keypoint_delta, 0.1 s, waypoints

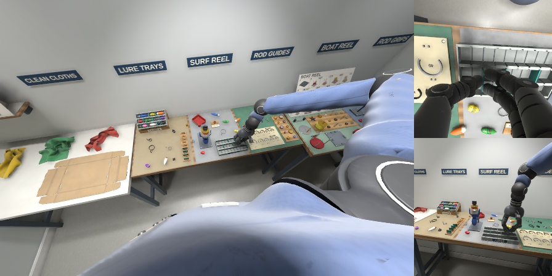R 248 871 554, -7 99 12, -98 -4 -21, 0, tips 0 -11 176, 15 10 178, -15 9 178. Head -15 56. Camera 937, 0 83 55, 100 0 0

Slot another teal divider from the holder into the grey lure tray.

R501504501495499500496499499t500508497i500494498m500493498 E500500
